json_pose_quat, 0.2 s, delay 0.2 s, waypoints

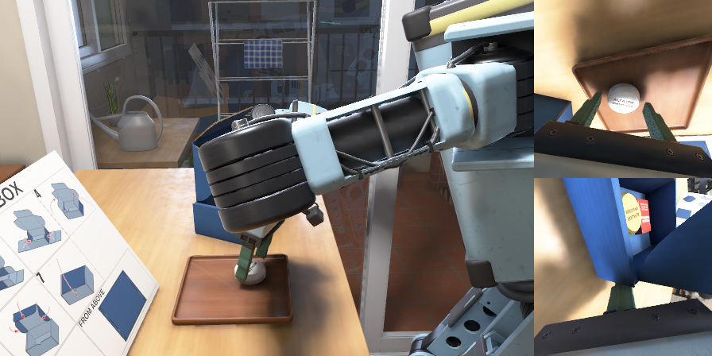R 588 -98 41, 6 76 -64, 5 64 77, 0. L 397 223 39, 26 0 -97, 4 100 1, 72. Base. Camera 87 892 496, 36 -86 -37, -93 -38 -1
{"right": {"position": [0.588, -0.098, 0.041], "rotation": [0.020, 0.034, 0.906, 0.422], "gripper": 0.000}, "left": {"position": [0.397, 0.223, 0.039], "rotation": [0.132, 0.020, 0.991, 0.004], "gripper": 0.072}, "base": [0.000, 0.000, 0.000]}

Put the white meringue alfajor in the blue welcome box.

{"right": {"rotation": [0.020, 0.034, 0.906, 0.421]}, "left": {"position": [0.397, 0.222, 0.022], "rotation": [0.134, 0.021, 0.991, 0.004]}}
